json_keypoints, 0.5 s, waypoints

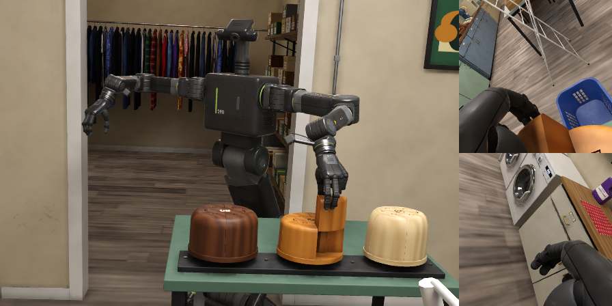R 420 -419 263, 0 0 -100, 100 0 0, 70, tips 15 4 124, 24 89 125, 6 89 125, -10 41 66, -22 39 59. L 480 681 216, 3 5 -100, -66 -75 -6, 46, tips 14 -16 124, 24 -77 125, 6 -76 125, -10 -43 56, -22 -41 51. Base. Camera 1750 1302 623, -78 -60 -20, -61 79 5
{"right": {"points": [419.8, -419.6, 383.1, 374.7, -419.5, 263.1, 464.6, -419.3, 263.0], "thumb": [15.4, 4.3, 123.9], "index": [23.8, 88.9, 125.4], "middle": [6.4, 89.4, 125.1], "ring": [-9.6, 40.5, 65.5], "little": [-21.6, 39.1, 59.1]}, "left": {"points": [476.5, 674.9, 335.7, 458.1, 656.3, 214.0, 502.0, 705.5, 217.8], "thumb": [14.1, -15.8, 124.5], "index": [23.8, -77.5, 125.3], "middle": [5.9, -76.4, 125.2], "ring": [-9.9, -42.5, 55.8], "little": [-21.7, -41.5, 51.0]}, "base": [0.0, 0.0, 0.000]}

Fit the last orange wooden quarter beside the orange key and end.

{"right": {"points": [418.7, -419.8, 383.0, 374.2, -420.4, 262.8, 464.3, -419.6, 263.2], "thumb": [15.4, 4.1, 123.9], "index": [23.8, 89.0, 125.4], "middle": [6.1, 89.9, 125.1], "ring": [-9.6, 40.6, 64.9], "little": [-21.2, 39.2, 58.2]}, "left": {"points": [474.4, 674.4, 332.2, 462.5, 661.6, 210.8, 496.4, 699.7, 214.2], "thumb": [18.0, -59.6, 108.6], "index": [21.6, -53.9, 120.0], "middle": [5.0, -54.7, 118.0], "ring": [-10.3, -42.0, 55.9], "little": [-21.1, -41.0, 51.8]}, "base": [0.0, 0.1, 0.000]}
